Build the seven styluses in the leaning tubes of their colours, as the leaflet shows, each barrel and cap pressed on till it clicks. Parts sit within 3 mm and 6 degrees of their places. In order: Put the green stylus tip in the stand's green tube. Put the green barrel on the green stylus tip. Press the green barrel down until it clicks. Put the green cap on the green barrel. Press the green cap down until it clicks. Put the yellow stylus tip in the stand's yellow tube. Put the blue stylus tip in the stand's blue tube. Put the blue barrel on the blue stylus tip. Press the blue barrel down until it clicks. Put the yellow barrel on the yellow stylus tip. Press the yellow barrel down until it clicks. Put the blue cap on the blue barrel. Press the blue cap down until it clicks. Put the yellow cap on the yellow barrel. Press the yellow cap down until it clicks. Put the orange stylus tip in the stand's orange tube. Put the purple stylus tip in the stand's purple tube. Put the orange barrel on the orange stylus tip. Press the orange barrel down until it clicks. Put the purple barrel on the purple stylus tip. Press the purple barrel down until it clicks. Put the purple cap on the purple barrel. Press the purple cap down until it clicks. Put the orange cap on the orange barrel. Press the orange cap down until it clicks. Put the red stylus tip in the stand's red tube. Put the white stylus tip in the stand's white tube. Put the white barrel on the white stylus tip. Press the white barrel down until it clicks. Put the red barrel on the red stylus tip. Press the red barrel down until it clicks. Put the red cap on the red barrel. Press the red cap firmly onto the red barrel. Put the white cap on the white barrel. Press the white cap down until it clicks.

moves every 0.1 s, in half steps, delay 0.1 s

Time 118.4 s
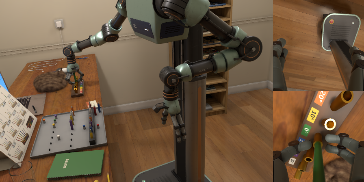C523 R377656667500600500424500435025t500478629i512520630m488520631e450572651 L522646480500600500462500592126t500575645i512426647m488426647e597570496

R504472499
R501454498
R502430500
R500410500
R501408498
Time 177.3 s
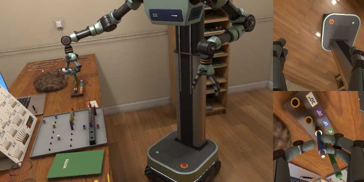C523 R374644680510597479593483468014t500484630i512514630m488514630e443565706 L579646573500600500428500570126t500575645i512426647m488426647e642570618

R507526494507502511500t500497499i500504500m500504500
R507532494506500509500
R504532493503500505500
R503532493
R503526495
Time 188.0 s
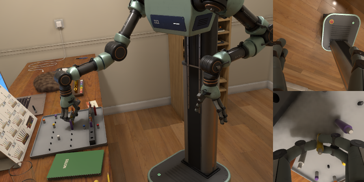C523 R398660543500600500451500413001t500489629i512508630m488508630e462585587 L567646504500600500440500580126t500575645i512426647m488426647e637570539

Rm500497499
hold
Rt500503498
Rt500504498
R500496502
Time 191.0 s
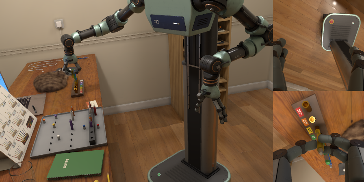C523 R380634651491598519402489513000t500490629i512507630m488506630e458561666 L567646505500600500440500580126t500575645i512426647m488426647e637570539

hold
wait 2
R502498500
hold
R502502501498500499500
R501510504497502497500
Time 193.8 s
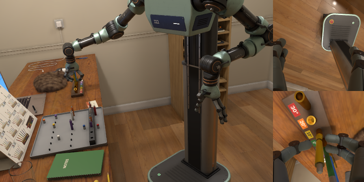C523 R380650655496598517401494515024t500479630i512520631m488520630e457570657 L567646505500600500440500580126t500575645i512426647m488426647e637570539

R499526504
R499520504
R501518504
R503520505
R504524507
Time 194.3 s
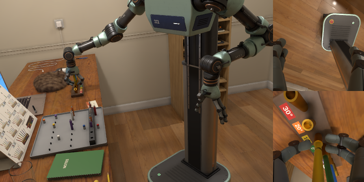C523 R379656656496598517401494515025t500478630i512520631m488520630e456572652 L568646504500600500440500580126t500575645i512426647m488426647e637570539

R502524508
R501522506
hold
hold
R506522507
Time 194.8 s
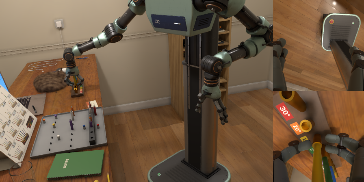C523 R378657656495598517401493515025t500478630i512520631m488520630e455573650 L568646504500600500440500580126t500575645i512426647m488426647e637570539

R506522507500502498500
hold
hold
R505512505
R507504504
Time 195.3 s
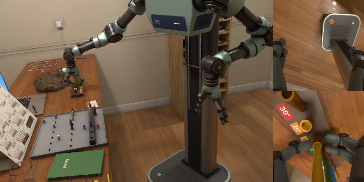C523 R378657657495598517402493516025t500478630i512520631m488520630e455573650 L568646504500600500440500580126t500575645i512426647m488426647e637570539

R505496503
R504486499
R503472495
R504456493
R505432486
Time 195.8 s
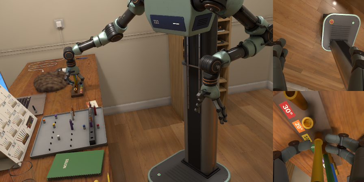C523 R379654657496598517402494516025t500478630i512520631m488520630e457572654 L567646505500600500440500580126t500575645i512426647m488426647e637570539

R505410485
R504404483
R507410476498504500500
R516434453498510500500
R522454427496516501500t500504500i500496500m500496500
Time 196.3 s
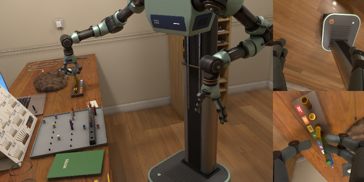C523 R380633652496598517402493517025t500478630i512520631m488520630e457560665 L567646505500600500440500580126t500575645i512426647m488426647e637570539

R528476409496520501500t500503499i500499499m500499499
R531490396494522501500t500504500i500497500m500497500
R530500394495524503500t500501500i500499500m500499500
R531504396497524503500t500502499i500498500m500498500
R533508396496526501500t500499500i500499500m500499500
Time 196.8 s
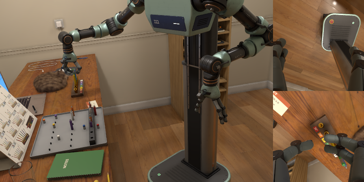C523 R387627628497599514407492535018t500482629i512518630m488518630e457566660 L567646505500600500440500580126t500575645i512426647m488426647e637570539

R533512396494526501500t500501499i500498499m500498499
R531514398495526503500t500499500i500499500m500499500
R533514398497526503500t500502499i500498499m500498499
R533514396496526501500t500504499i500497499m500497499
R531516396494526501500t500500501i500500501m500500501
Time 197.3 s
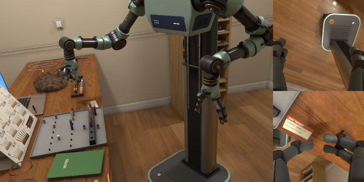C523 R395630600498599510418492557016t500483629i512516630m488516630e461584640 L567646505500600500440500580126t500575645i512426647m488426647e637570539

R531518398494526501500
R532518400496526501500
R533518398496526501500
R533518398494526501500
R532518400494524501500
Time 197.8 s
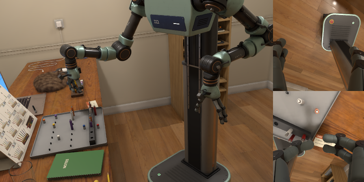C523 R404635572499600506435495576016t500483629i512516631m488515631e468593613 L567646505500600500440500580126t500575645i512426647m488426647e637570539

R531520398496524501500
R530520400496524501500
R532520400496524501500
R531520404496522501500
R528520411496520501500
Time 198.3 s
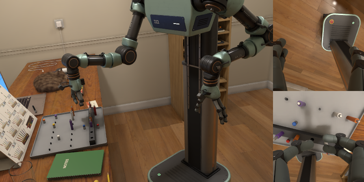C523 R412641544500600503454498589016t500483629i512516631m488515631e475593590 L567646504500600500440500580126t500575645i512426647m488426647e637570539

R521514433496514501500
R514508456496508501500
R508504480498504500500
hold
hold
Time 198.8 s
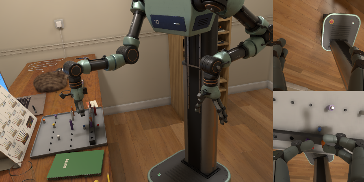C523 R417645528500600501465499594016t500483629i512516631m488515631e478589579 L567646504500600500440500580126t500575645i512426647m488426647e637570539

hold
hold
R501516504
R501532504
R501548504
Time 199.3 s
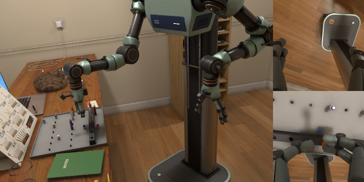C523 R417648528500600501465499594016t500483629i512516631m488515631e478589579 L567646504500600500440500580126t500575645i512426647m488426647e637570539

R499556502
R499558502
R500554502
R502546501
R502536501
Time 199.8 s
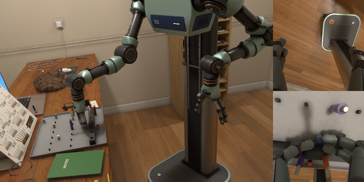C523 R417662528500600501465499594016t500483629i512516631m488515631e476589580 L567646504500600500440500580126t500575645i512426647m488426647e637570539

R500520502
hold
hold
Rt500504500i500496500m500496500
Rt500505500i500495500m500495500
Ri500495500m500495500
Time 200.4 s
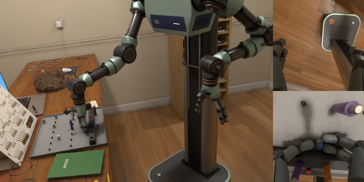C523 R417666529500600500465500594015t500483629i512515631m488515631e475588579 L567646504500600500440500580126t500575645i512426647m488426647e637570539

Rt500504500i500495500m500495500
Rt500503500i500495500m500495500
Rt500503500i500495500m500495500
Rt500499500i500499500m500497500
Rt500501499i500499499m500499499
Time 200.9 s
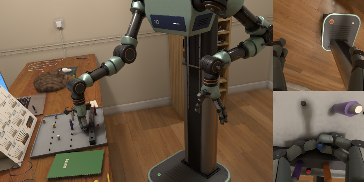C523 R417666528500600500465500594003t500489630i512509631m488508631e475588579 L567646504500600500440500580126t500575645i512426647m488426647e637570539

Rt500503497i500497497m500499498
hold
Ri500497498m500498499
Rt500503499
hold
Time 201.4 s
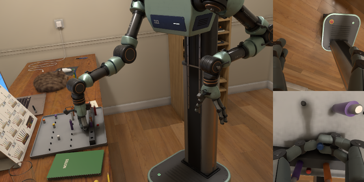C523 R417666528500600500465500594001t500489628i512508630m488507630e475588579 L567646504500600500440500580126t500575645i512426647m488426647e637570539

hold
R500482502
R499464506500502500500
R496452526498508499500
R489450550498514499500
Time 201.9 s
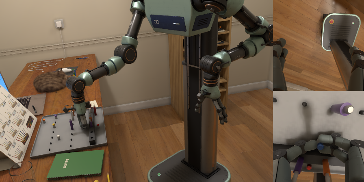C523 R417663529500600500465500594001t500490629i512508630m488507630e476589580 L567646504500600500440500580126t500575645i512426647m488426647e637570539

R483454574498518499500
R478460591497524497500i500497499m500498499
R475468603497526495500t500503498
R473474605499526494500i500496498m500497498
R473478605499528496500t500504498
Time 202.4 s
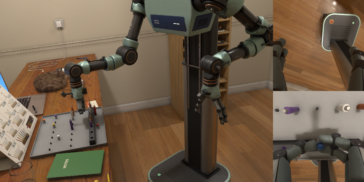C523 R412652549501600497483503599000t500490629i512508630m488506630e475595597 L567646504500600500440500580126t500575645i512426647m488426647e637570539

R473480605497528497500t500502499i500497499m500498499
R476482606497526495500
R475486603499526494500
R474488601499524496500
R477490592499520496500
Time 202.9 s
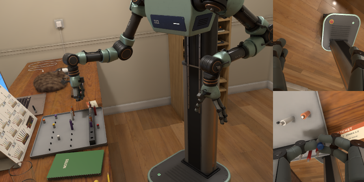C523 R404647577505600495509505599000t500490628i512508631m488506630e468592623 L567646505500600500440500580126t500575645i512426647m488426647e637570539

R482492572499516496500
R489494550500512498500
R497496523
hold
hold
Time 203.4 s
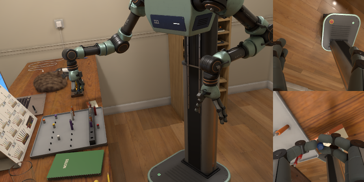C523 R400645594506600493522506597000t500490628i512508631m488506630e464586639 L567646505500600500440500580126t500575645i512426647m488426647e637570539

hold
R500498500
B504499496
B515498485
B531495471
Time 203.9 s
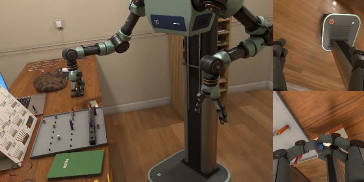C523 R400645594506600493522505597000t500490628i512508631m488506630e464586639 L567646504500600500440500580126t500575645i512426647m488426647e636570539

B544492458
B552490451
B554490450
B549491454
B537493463
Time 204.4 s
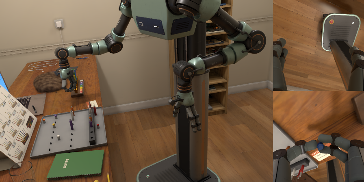C523 R382646607505600492536505593000t500490628i512508631m488506630e453586642 L533646493500600500453500588126t500575645i512426647m488426647e608570517

B523496476
hold
hold
hold
hold
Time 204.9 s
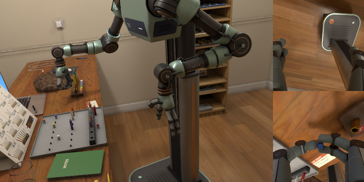C523 R376645616504600492543505590000t500490628i512508631m488506630e449586645 L518646491500600500460500592126t500575645i512426647m488426647e594570508

hold
hold
hold
hold
hold
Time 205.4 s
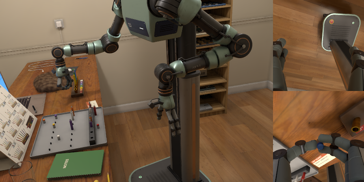C523 R375646615505600492543505590000t500490628i512508631m488506630e449586644 L518646490500600500460500592126t500575645i512426647m488426647e594570508

R495492515500504500500
R485488532500508498500
R470480554498512499500
R457472572498516499500
R455464587499522496500
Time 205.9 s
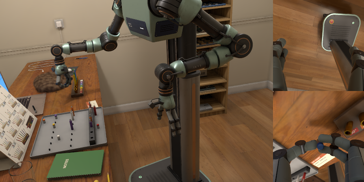C523 R372643622505599491548505588000t500490628i512508631m488506630e446583648 L518646490500600500460500592126t500575645i512426647m488426647e594570508

R464462591499524496500
R474458599499524496500
R484458598497524497500
R493458602497526497500
R504460604499526496500
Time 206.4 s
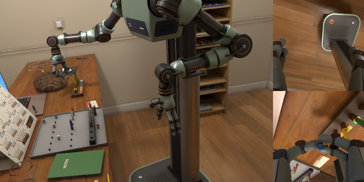C523 R363634647507599488566505575000t500490628i512508631m488506630e438570657 L518646490500600500460500592126t500575645i512426647m488426647e594570508

R516464601499524496500
R525468597499524496500
R537472594499522494500
R544478582499520494500
R538490557501514496500
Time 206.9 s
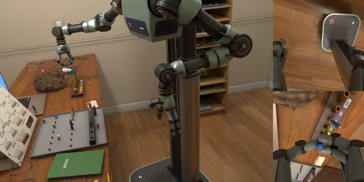C523 R367625674508598484581503558000t500490628i512508631m488506630e440557669 L518646491500600500460500592126t500575645i512426647m488426647e594570508

R528500532501508498500
R518502514500504500500
hold
R501498498
hold
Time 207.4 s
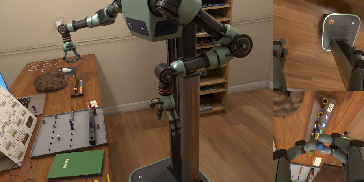C523 R374624683508598484586501552000t500490628i512508631m488506630e445550675 L518646491500600500460500592126t500575645i512426647m488426647e594570508

hold
hold
R503498497
hold
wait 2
R501506498
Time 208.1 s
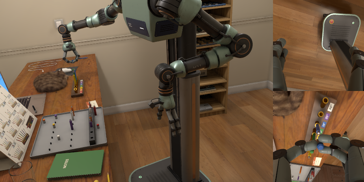C523 R374624683508598484586501552000t500490628i512508631m488506630e445551675 L518646491500600500460500592126t500575645i512426647m488426647e594570508

R503516495501500498500
R504526493
R502528491501500498500
R502526491
R503520493
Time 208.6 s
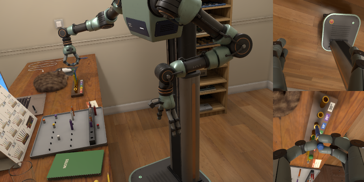C523 R374631682510598484586499552000t500490628i512508631m488506630e444555673 L518646491500600500460500592126t500575645i512426647m488426647e594570508

R503516495
R501512496
R501510496
R501506498
hold
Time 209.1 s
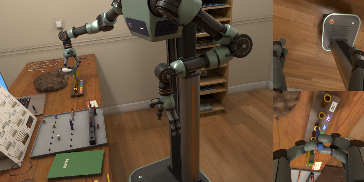C523 R374635681510598485586499552000t500490628i512508631m488506630e443558670 L518646491500600500460500592126t500575645i512426647m488426647e594570508

hold
hold
R501502498
R501506498
R501506498t500499500i500500499m500502500
R503506497t500495501i500506500m500507501
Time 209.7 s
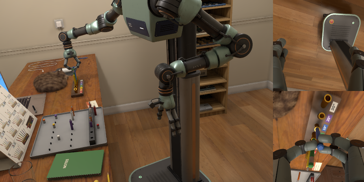C523 R374636681510598485586499552000t500490628i512508631m488506630e443559669 L518646491500600500460500592126t500575645i512426647m488426647e594570508

R503510495500500502500t500491502i500510500m500511501
R503516495499500504500t500491502i500510501m500511501
R503524497498500509500t500495500
R505534495498502509500i500503500m500503500
R504542493497502507500
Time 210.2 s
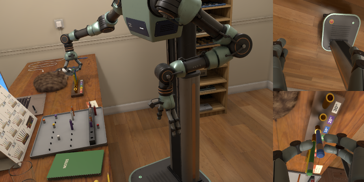C523 R375641680506598484586503551020t500481630i512518631m488518631e444560670 L518646491500600500460500592126t500575645i512426647m488426647e594570508

R504546493
R503540493501500504500
R503530493
R503522493
R502520491500500500500
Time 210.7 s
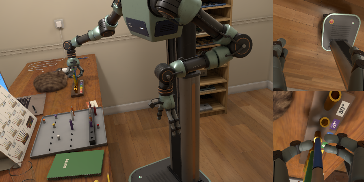C523 R375652679503598483586506551020t500481629i512518631m488518631e444566666 L518646491500600500460500592126t500575645i512426647m488426647e594570508

R503518493
R504522491
R504526491
R504528493
R506530492
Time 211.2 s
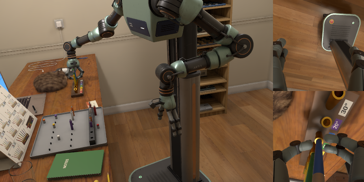C523 R375653678502599483586507551020t500481629i512518631m488518631e443567664 L519646490500600500460500592126t500575645i512426647m488426647e594570508

R506528492
R505516497
R504504501
R503494503
R501482504t500496500i500504500m500504500
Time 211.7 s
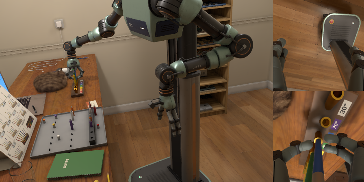C523 R375653678503598483586506551020t500481629i512518631m488518631e443567664 L518646490500600500460500592126t500575645i512426647m488426647e594570508

R500454508
R497430515
R489434525
R482458529
R471468523
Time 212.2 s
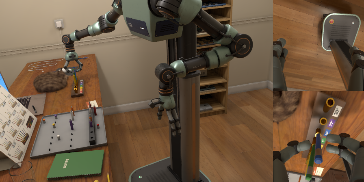C523 R373641683503598483586506551028t500477629i512522631m488522631e444561670 L518646490500600500460500592126t500575645i512426647m488426647e594570508

R465474510
R478482495
R494490485
R507494484
R507496488
